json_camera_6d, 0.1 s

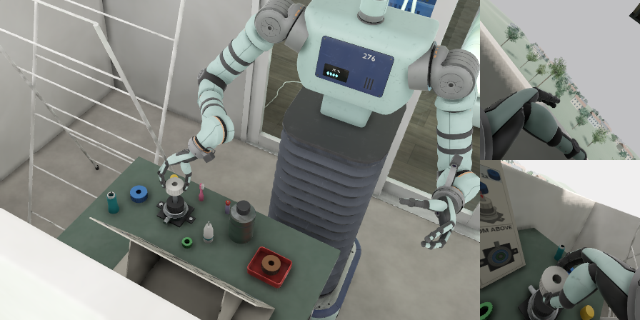R -181 70 1403, -14 93 35, -98 -19 9, 42, tips 13 10 104, 21 65 105, 6 66 105. L 347 119 1003, -95 4 -31, -25 -70 67, 81, tips 13 10 103, 18 -89 104, 3 -89 105. Base. Camera 1188, 6 -69 -72
{"right": {"position": [-0.181, 0.070, 1.403], "rotation": [-0.147, 0.327, -0.933, -0.979, -0.185, 0.089], "gripper": 0.042, "thumb": [0.013, 0.010, 0.104], "index": [0.021, 0.065, 0.105], "middle": [0.006, 0.066, 0.105]}, "left": {"position": [0.347, 0.119, 1.003], "rotation": [0.193, -0.715, -0.672, -0.249, -0.698, 0.671], "gripper": 0.081, "thumb": [0.013, 0.010, 0.103], "index": [0.018, -0.089, 0.104], "middle": [0.003, -0.089, 0.105]}, "base": [0.000, 0.000, 0.000]}

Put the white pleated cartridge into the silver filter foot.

{"right": {"position": [-0.182, 0.075, 1.408], "rotation": [-0.148, 0.326, -0.934, -0.979, -0.185, 0.091], "gripper": 0.028, "thumb": [0.014, 0.027, 0.102], "index": [0.020, 0.057, 0.104], "middle": [0.005, 0.057, 0.103]}, "left": {"position": [0.348, 0.119, 1.003], "rotation": [0.193, -0.715, -0.672, -0.249, -0.698, 0.671], "gripper": 0.081, "thumb": [0.013, 0.010, 0.103], "index": [0.018, -0.089, 0.104], "middle": [0.003, -0.089, 0.105]}, "base": [0.000, 0.000, 0.000]}
